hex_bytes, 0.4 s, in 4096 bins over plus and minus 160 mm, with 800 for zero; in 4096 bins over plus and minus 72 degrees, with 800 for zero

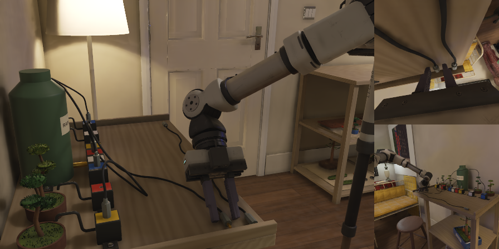R 69 346 538, 17 70 -69, 97 0 23, 28. Base. Camera 361, 0 31 95, 100 0 0

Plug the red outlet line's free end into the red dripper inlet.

7FB803805800800800FEF800800800
